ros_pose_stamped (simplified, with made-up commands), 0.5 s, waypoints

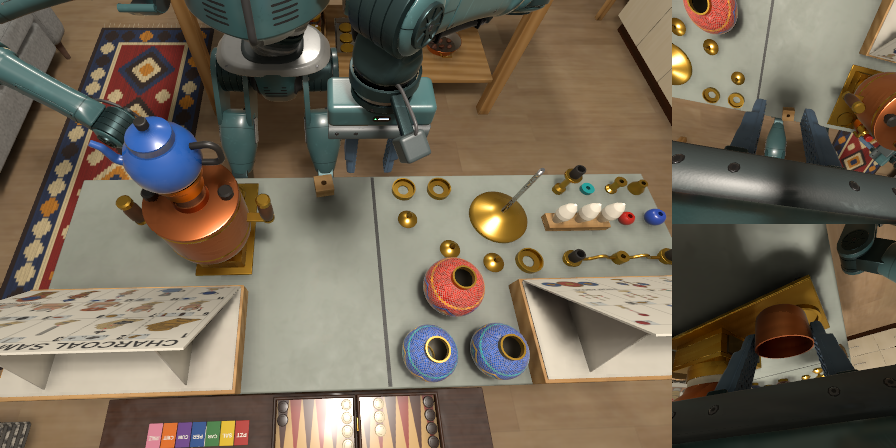R 337 -142 65, 14 56 -81, -97 25 1, 55. L 498 192 382, 1 1 -100, 0 -100 -1, 38. Base. Camera 777 129 770, -43 4 -90, 3 100 2
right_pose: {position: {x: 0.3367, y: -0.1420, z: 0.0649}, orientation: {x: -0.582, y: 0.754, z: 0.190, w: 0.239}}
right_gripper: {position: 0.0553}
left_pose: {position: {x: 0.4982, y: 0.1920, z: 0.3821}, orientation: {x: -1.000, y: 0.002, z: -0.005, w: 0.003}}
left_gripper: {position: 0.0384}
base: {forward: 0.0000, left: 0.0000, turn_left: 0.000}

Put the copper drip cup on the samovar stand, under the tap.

right_pose: {position: {x: 0.3313, y: -0.1199, z: 0.0642}, orientation: {x: -0.580, y: 0.755, z: 0.190, w: 0.240}}
right_gripper: {position: 0.0457}
left_pose: {position: {x: 0.4981, y: 0.1916, z: 0.3825}, orientation: {x: -1.000, y: 0.002, z: -0.005, w: 0.003}}
base: {forward: 0.0001, left: 0.0000, turn_left: 0.000}
